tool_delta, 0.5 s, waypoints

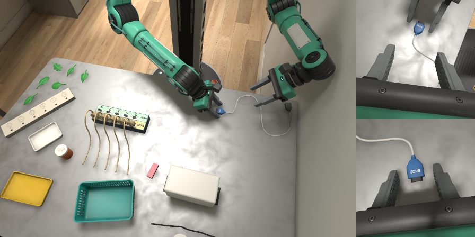R 127 790 450, 60 79 -15, -25 0 -97, 50. L 250 685 443, -70 71 -3, -5 0 100, 60. Base. Camera 810, -4 89 46, 100 4 0

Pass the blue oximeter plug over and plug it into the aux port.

R500500500500500500450 L500500500 B500500500
